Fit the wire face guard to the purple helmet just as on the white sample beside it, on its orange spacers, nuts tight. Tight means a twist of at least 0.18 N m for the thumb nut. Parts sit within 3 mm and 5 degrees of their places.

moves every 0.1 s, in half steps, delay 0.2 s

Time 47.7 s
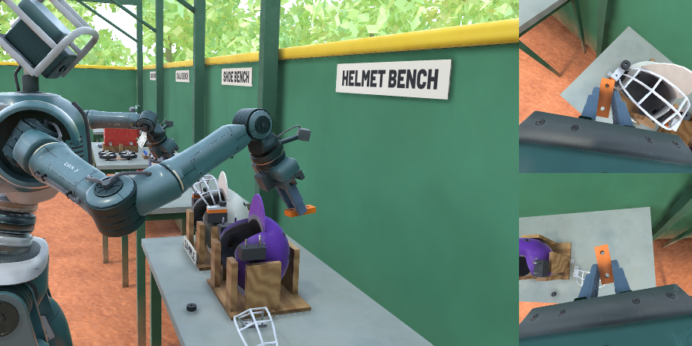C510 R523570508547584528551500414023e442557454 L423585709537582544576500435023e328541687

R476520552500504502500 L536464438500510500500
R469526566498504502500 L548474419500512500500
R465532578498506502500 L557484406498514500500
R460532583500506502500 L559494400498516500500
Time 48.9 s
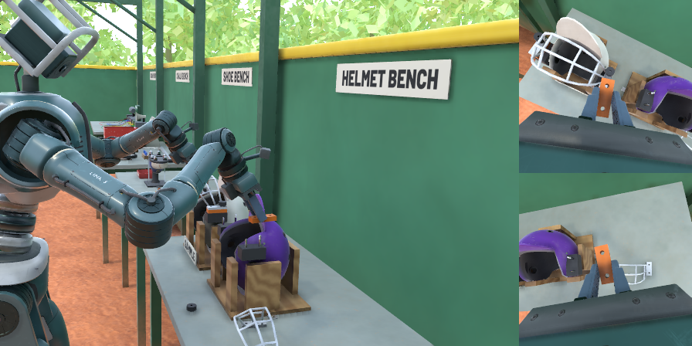C510 R501588555547586520541500409023e452569478 L454585655549582530552500415023e372570679

R460532583500506502500 L553546405498516500500e561514460
R465530578500504502500 L550544409498516500500e557502466
R467528570500504502500 L548542417500514500500e551506463
R474528556500504502500e503506550 L541536429500512500500
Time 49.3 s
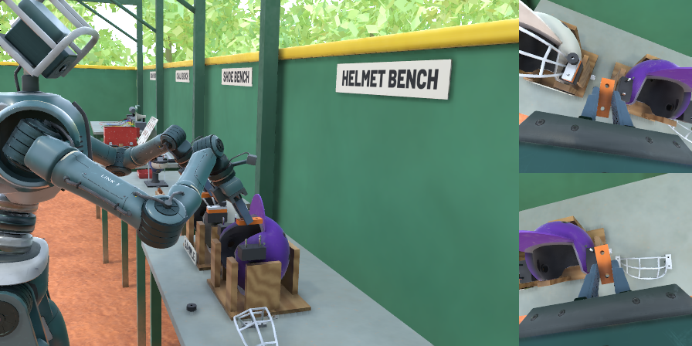C510 R493595572546587518537500407023e454574493 L465595635552582524542499409023e385574670

R479528543e506494532 L532530440500510498500
R486522529500502500500e505494520 L523522457498508498500
R491516519 L514514473
L507506486500502500500
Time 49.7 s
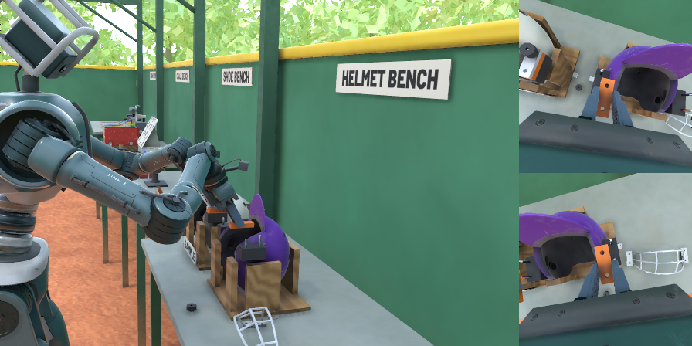C510 R489600581546587517535500406023e455574501 L473601622554582520536499407023e392577663

R498504502
L502500498
hold
L500500500
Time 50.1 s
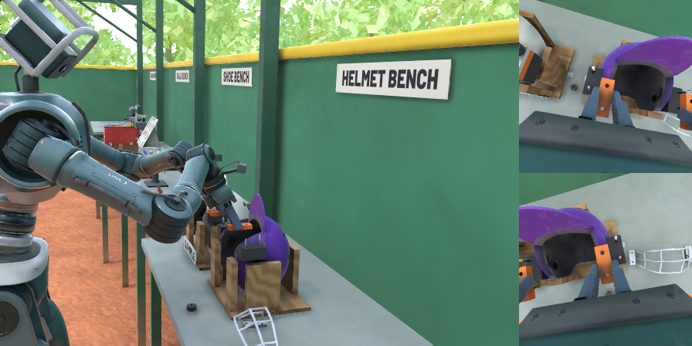C510 R488601583546587517534500406023e454574502 L474602621554582519535499406023e393577662

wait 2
R515500493 L507500517500502502500
R529500486500502502500 L516500531498502502500
R539502483 L523500542498502502500
R539504483498502502500 L521502544498502502500
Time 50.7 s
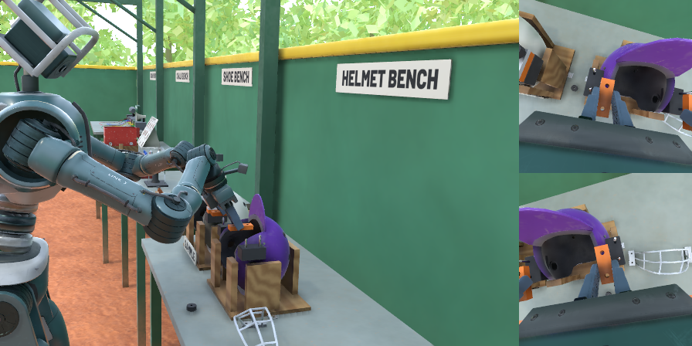C510 R491601581546587516534500406023e455574501 L475602624554582518534499406023e392576663

R531506484 L517504537
R521508491 L512506527
R508508495 L505506512
hold
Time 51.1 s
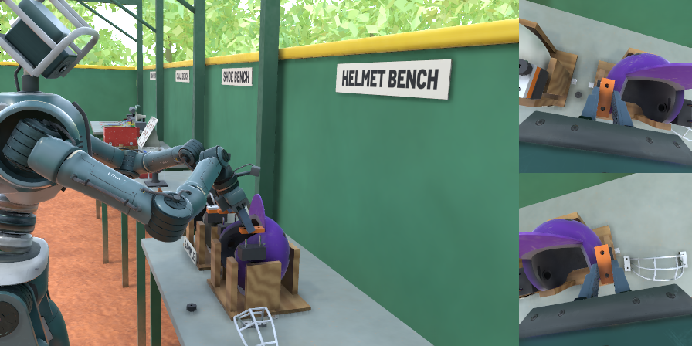C510 R497603578545588515533499406023e455573499 L479603631553583517533498406023e391575665

R500500500
hold
hold
R500504500 L502504498
R500508500502500498500 L502508498500498500500
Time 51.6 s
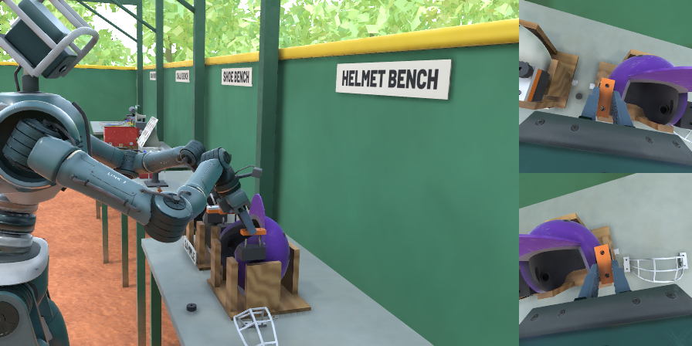C510 R498603578545588515533499406023e455573499 L479603632553583517533498406023e391575665

R500512500 L500512498
R500512500 L500512498
R500512500 L500510500
R500510500 L500510500
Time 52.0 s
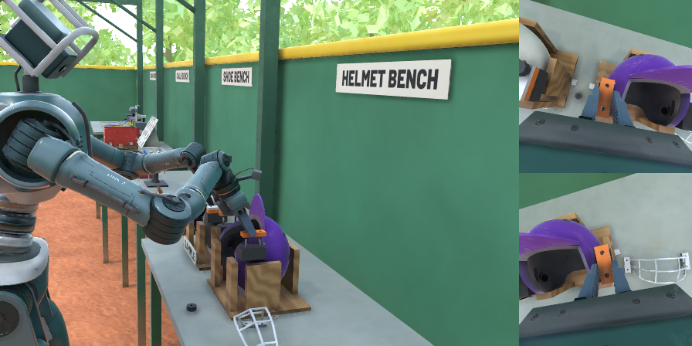C510 R498605578546587516533500406023e454574498 L479605631553583518534498406023e391576664

R500510500 L500510500
R500510500 L500510500
R500510500 L500510500
R500510500 L500512500
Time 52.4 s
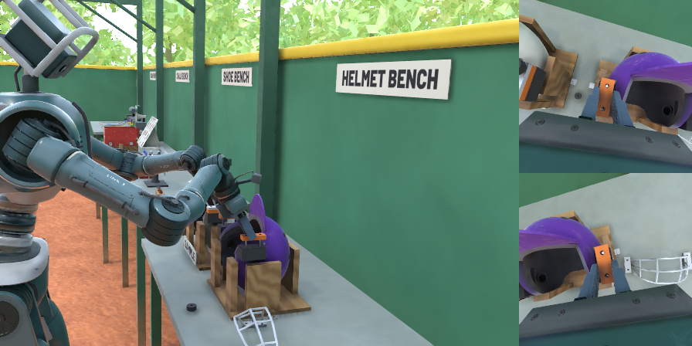C510 R498607578546587516533500406023e454575498 L480607631553583518534498406023e390577664

R500512500 L500512500
R500512500 L500510500
R500510500 L500510500
R500510500 L498510500
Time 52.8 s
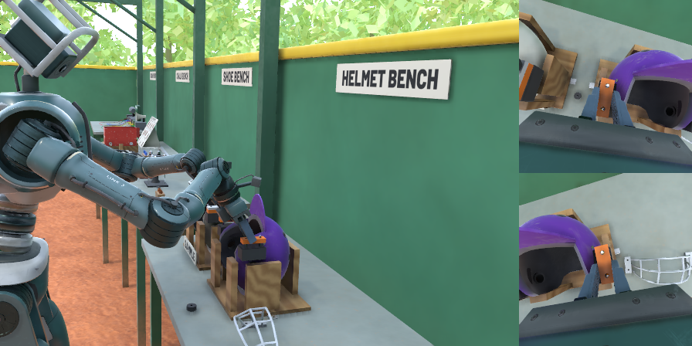C510 R498610578546588516533500406023e453576498 L480610631553583518534498406023e390578664

R500510502 L498512500
R500510500 L500510500
R500506500
L500502500
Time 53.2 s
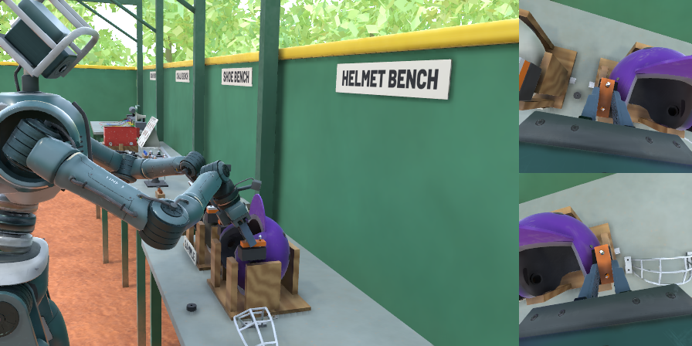C510 R498612578546587516533500406023e453577498 L479612631553583518534498406023e389579664

R500500500
L500502500500500502500
hold
hold
R500500500500500500511 L500502498500500500511
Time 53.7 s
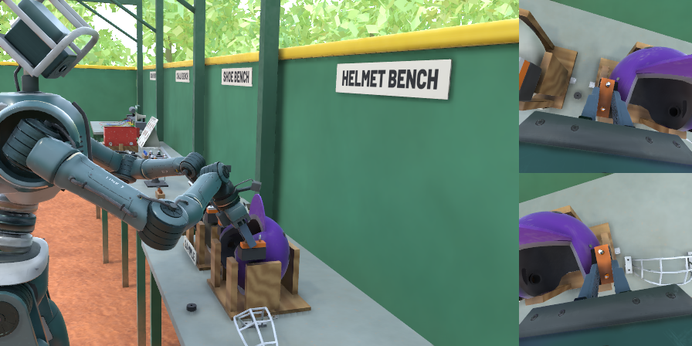C510 R498612578546587516533500406023e453577498 L479612631553583518534499406023e389579664

hold
hold
hold
R500498500 L500498502
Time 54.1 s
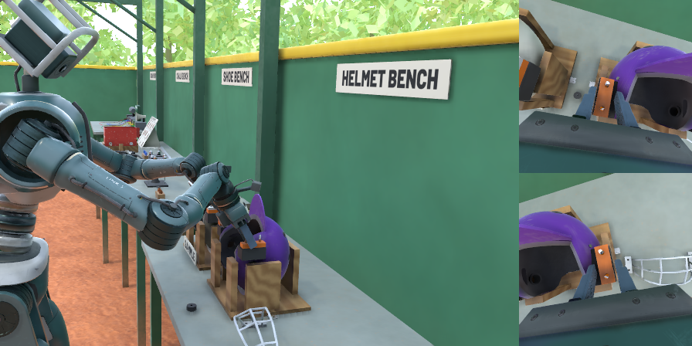C510 R498612578546587516533500406034e453577498 L479612631553583518534499406034e389579664

R500484500 L502488502
R500466498 L500474502
R499452482500502500500 L498460504
R495450458 L491454509
R491468427500506500500 L476450522
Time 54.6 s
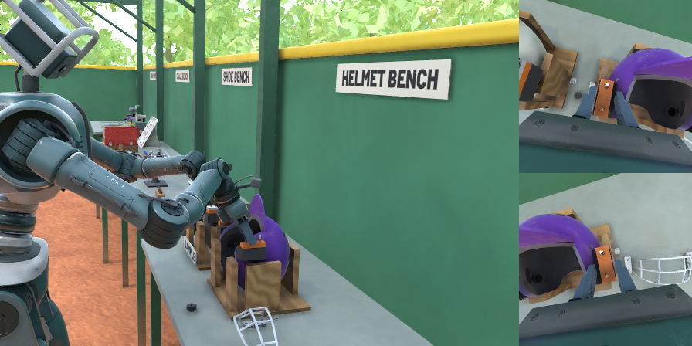C510 R498608578546587516533500406034e454575497 L479609631553583518534499406034e390577665

R490490411500508500500 L464452534
R492502437 L472468526
R498502476 L489488511
hold
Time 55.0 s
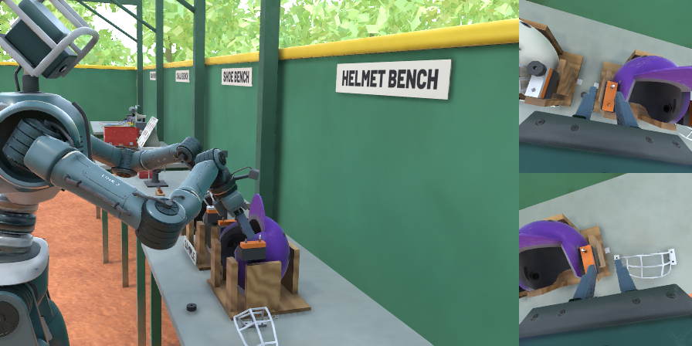C510 R496602563547587514529500404034e452573484 L474599637553583518534499406034e386573670

hold
hold
hold
R495524464500502500540 L477480520502500498500
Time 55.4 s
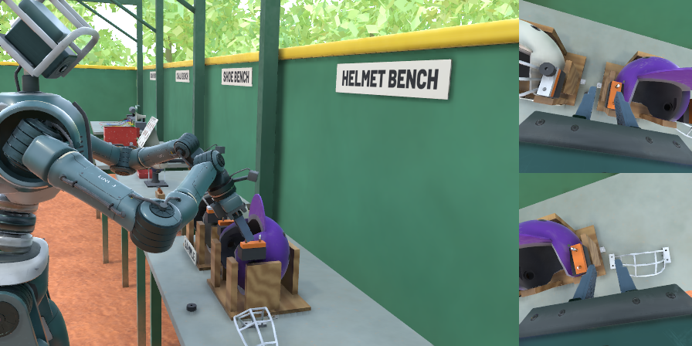C510 R496602562546587514529500404034e452573484 L474598637553583518534499406034e386573670

R489550425500506500540 L455458541
R486570411500506500540 L444448550
R488574419500506500540 L447450548
R491578427500506502536 L453458545502498500500
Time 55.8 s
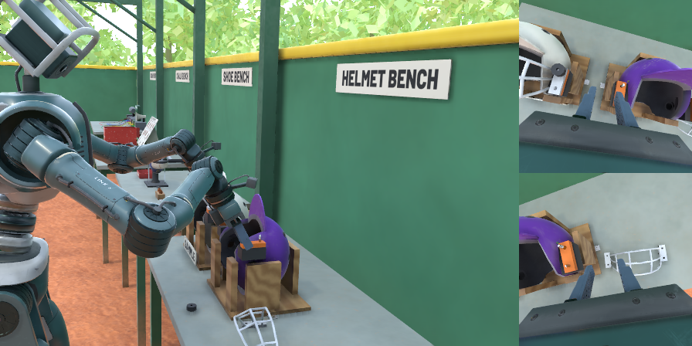C510 R494609552547587513527500404052e446575472 L468593643553582519534499406034e379570676

R493576431500506502500 L457462541
R492566441500504500500 L464468534500500498500
R493552453500504500500 L472474528
R496536468 L481482519
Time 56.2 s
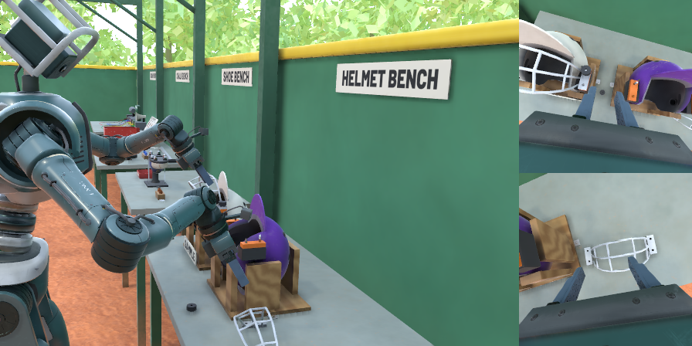C510 R493625537547588511523500403088e437576460 L458584652554582520535500406034e369565682

R500524478 L487488513
R499514490 L494494506
hold
L500500502
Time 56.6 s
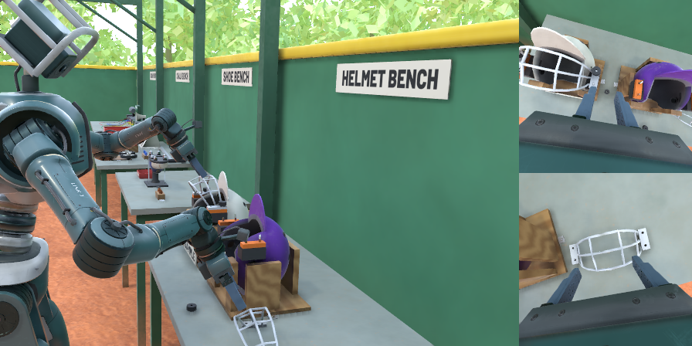C510 R492632530547588511522500402092e434576457 L454580655554582520534500406034e366563684

hold
R500500500
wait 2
R506516498500502498500
R512532499
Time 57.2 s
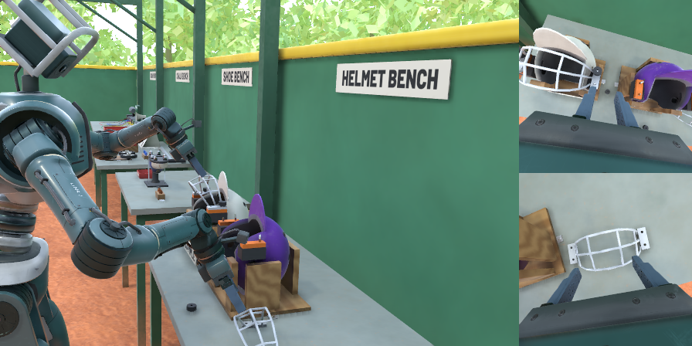C510 R492632530547588511522500402092e434576457 L454580656554582520535500406034e366563684

R514542501
R516542503500502500500
R516540503
R514536503
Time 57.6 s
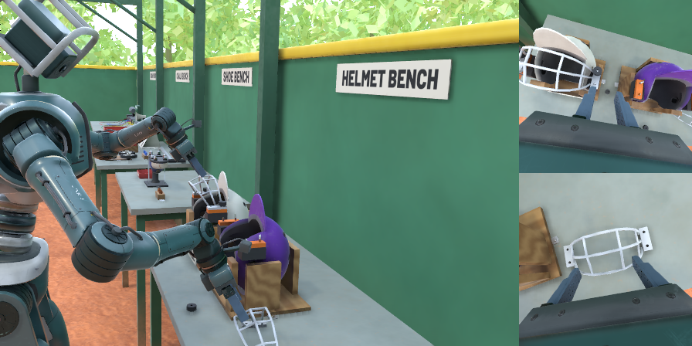C510 R495640530548587510520500402092e434580459 L454580656554582520535500406034e366563684

R512530501
R510522503
R506512502
R502506500
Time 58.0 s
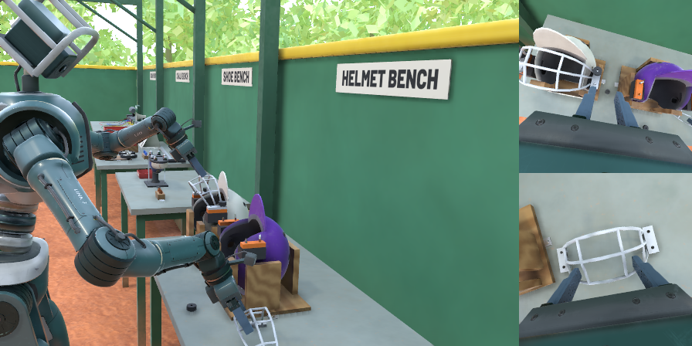C510 R497646531548587510520500402092e434582462 L454580656554582520535500406034e366563684

hold
hold
hold
R500500500500500500466
hold
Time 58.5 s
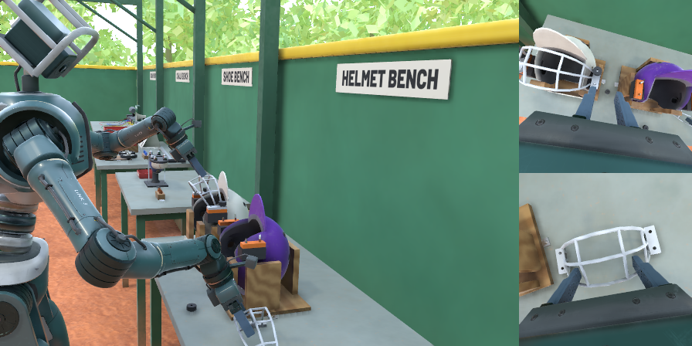C510 R497647531548587510520500402092e434583462 L454580656554582520535500406034e366563684

hold
hold
hold
hold
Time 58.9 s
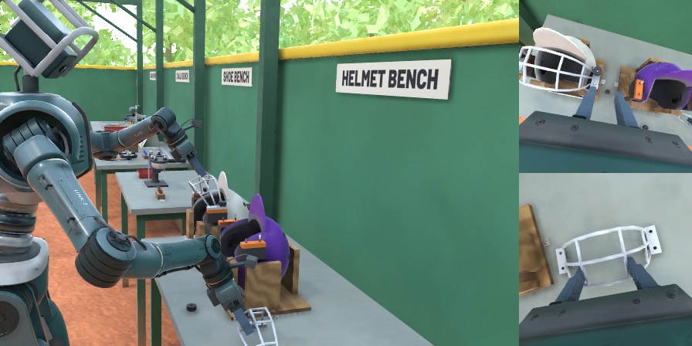C510 R497647531548587510520500402073e434583462 L454580656554582520535500406034e366563684

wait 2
R500482500
R500464500
R502438502
R498422504
R498404506e517464489
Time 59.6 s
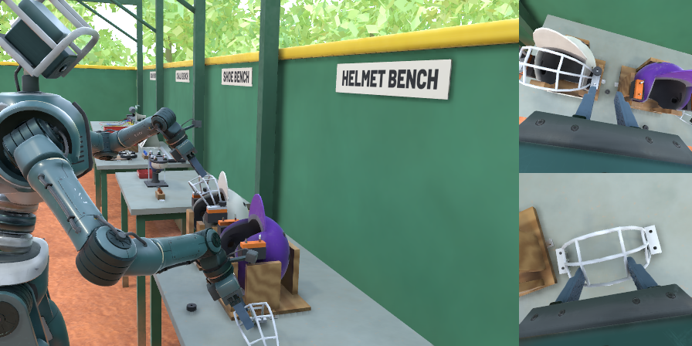C510 R497641531547588510520500402073e435580461 L454580656554582520535500406034e366563684

R497394508e521460491
R497388510500498500500
R497388510
R495388510
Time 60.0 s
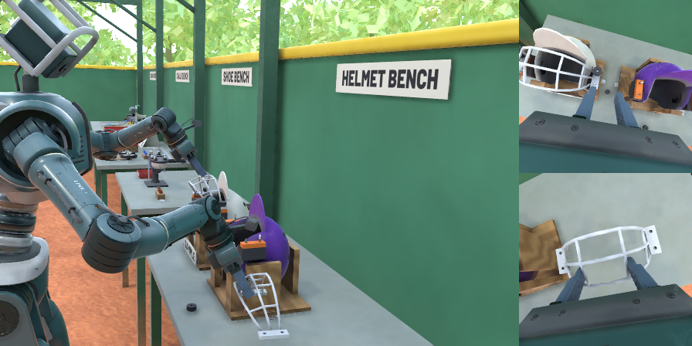C510 R497619533547588510520500402073e439573459 L454580656554582520535500406034e366563684

R493390514
R490392525500498498500
R485398539
R478416559498496500500
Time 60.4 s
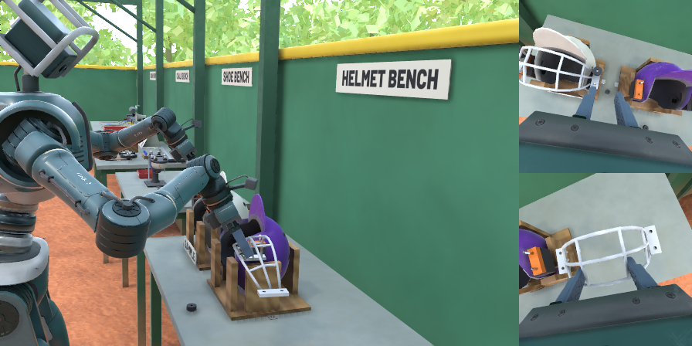C510 R495596536547587510521500402073e444567462 L454580656554582520535500406034e366563684

R469434576500494500500
R462458592500494500500e545482579
R459478599500494500500e543464577
R457494603500494500500e539458579
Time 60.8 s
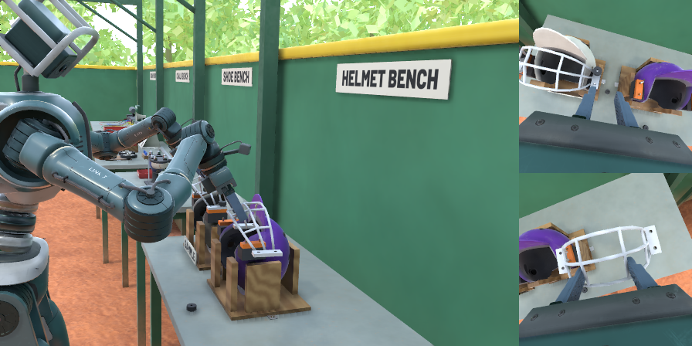C510 R489582551547588511524500403073e454563476 L454580656554582520535500406034e366563684

R457502603502494500500e530462580
R457508603502494500500e522478588
R457512601500492500500e516480589
R457514597500492500500e508482589
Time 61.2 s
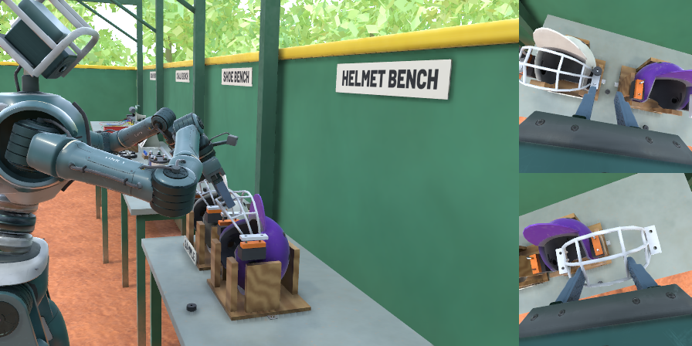C510 R480582573546588513528500404073e460556494 L454580656554582520535500406034e366563684

R462512592e502486584
R467512578502496500500
R474512560500496500500
R483510541500496500500
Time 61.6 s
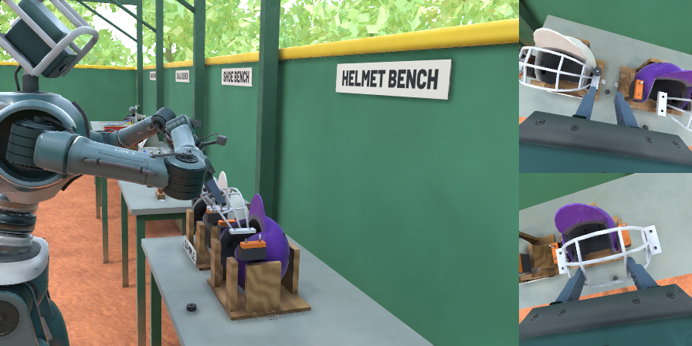C510 R472585592546588514532499405073e461553512 L454581656554582520535500406034e366563684

R488510527
R493508514
hold
hold
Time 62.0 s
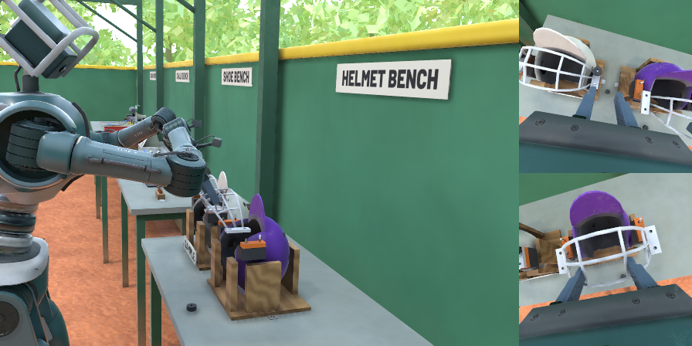C510 R469587598545588515533499406073e460554518 L454580656554582520535500406034e366563684

hold
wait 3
R516500507
R531500512502500498500
R543500517
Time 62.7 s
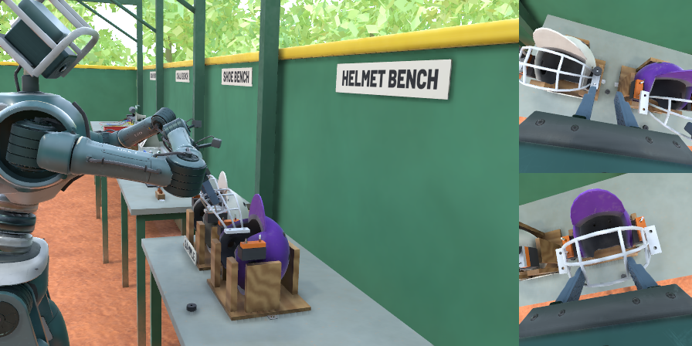C510 R469587598545588515533499406073e460554518 L454580656554582520535500406034e366563684

R543500515
R533504512502500500500
R521508510
R512508505
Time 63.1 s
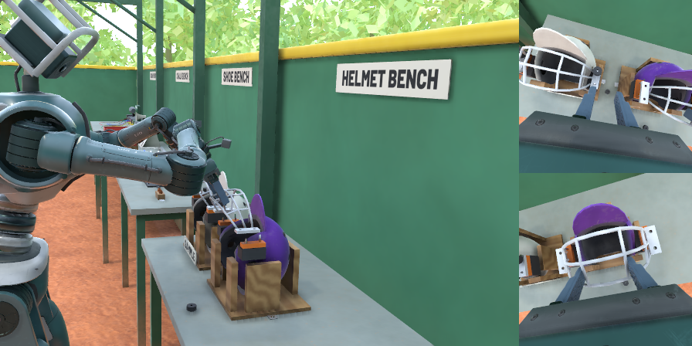C510 R478588601545588516533500406073e460554519 L454580656554582520535500406034e366563684

hold
hold
hold
hold
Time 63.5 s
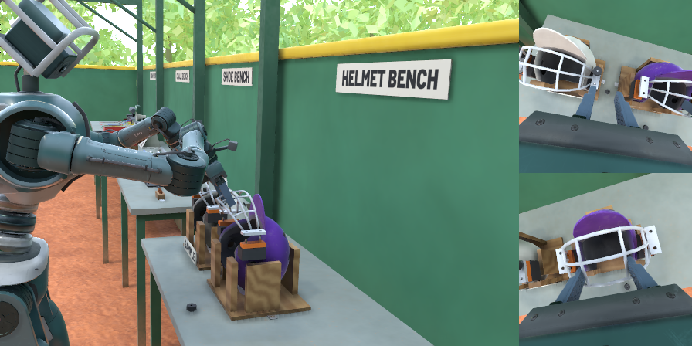C510 R480589602545588516533500406073e460554520 L454580656554582520535500406034e366563684

hold
R498504498
R498508498
R498510498
R500510500
R500512500
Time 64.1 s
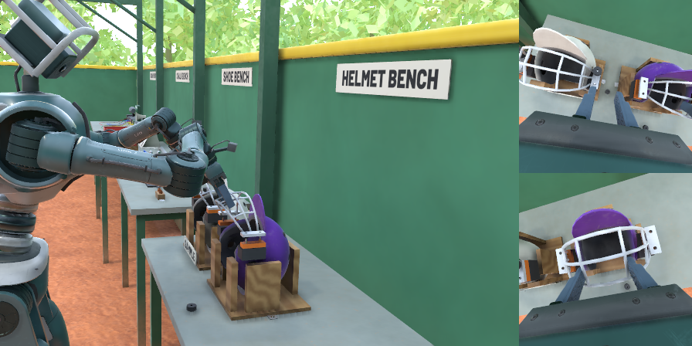C510 R480590602545588517533500406073e460555519 L454580656554582520535500406034e366563684

R500512500
R500510500
R500508500
R500510500
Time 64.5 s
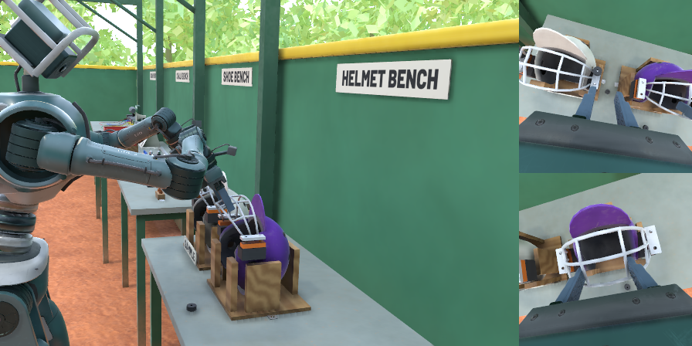C510 R480593602545588516533500406073e459556519 L454580656554582520535500406034e366563684

R500510500
hold
hold
hold
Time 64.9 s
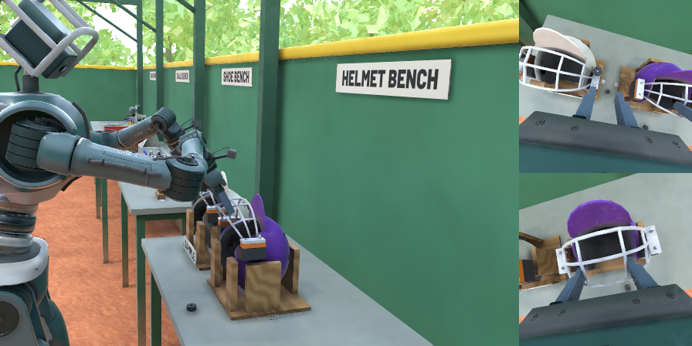C510 R480595602545588516533500406073e459557519 L454580656554582520535500406034e366563684

R500500500498500500513 L500500500502500500510
hold
L500500500500500500500
hold
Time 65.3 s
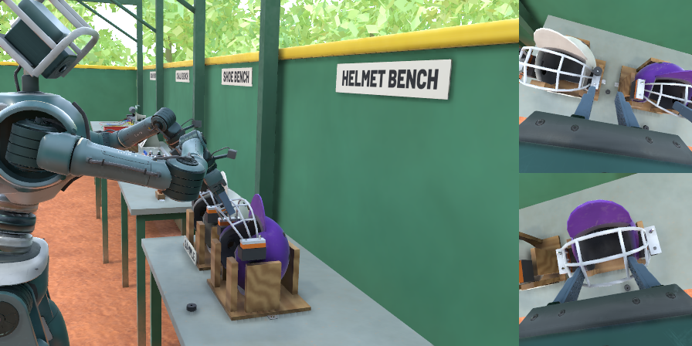C510 R480595602545588516533500406086e459557519 L454580656554581520535501406044e366563684

R494492498 L500504498
R488478495 L500510494
R481462491502496500500 L503516490
R475450484500488498500 L505522488500498500500
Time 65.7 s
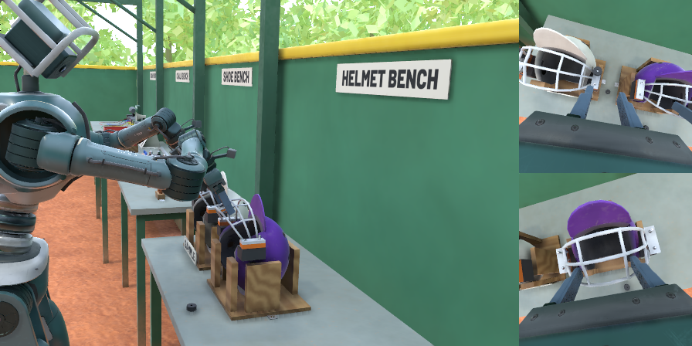C510 R479593602545588516533500406086e459556519 L454581655554582520535500406044e366563683

R473450478500480498500 L507528486
R476460474500470498500 L507534482
R478476470502464498500 L509540481500498500500
R480488471502462496500 L510546479
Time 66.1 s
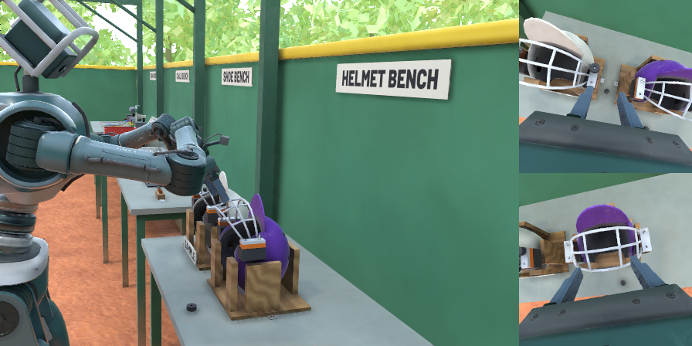C510 R473583598544587523546500411086e461552513 L455587652554582521536500407044e367566682

R480500473502462496500 L510552477500498502500
R478514472502462498500 L509556481
R478534472502462498500 L507560484500498500500
R478558470502462498500 L505562488
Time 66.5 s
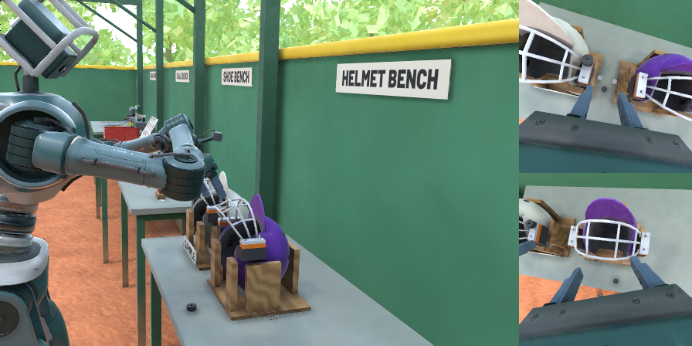C510 R469583592538586535569500427086e461554500 L457597648553582521537500407044e369571679

R480580473502464498500 L505560490
R480596473502468500500 L503562492
R482604477502472500500 L502560496
R482608477504472498500 L500562498
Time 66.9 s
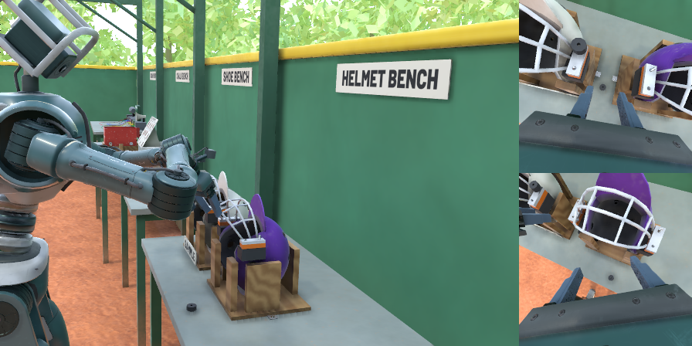C510 R465598586528585545585500448086e458562487 L458610646553582522538500407044e368576677

R483610479504472498500 L500556498e495514492
R484608477502472500500 L500552498e496510494
R483604479502474500500 L502544498
R483604479504474500500e480522477 L500540500
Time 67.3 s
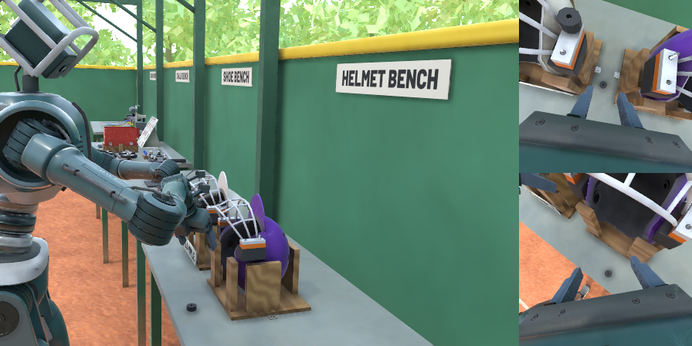C510 R461621581519583552594500466086e451570478 L458622645553582522538500407044e367580675

R485594481504478500500e485516485 L500532500502498500500
R489576483502482498500 L500528500
R491558487500486500500 L500522498500500500500
R495540490500490500500 L500516500
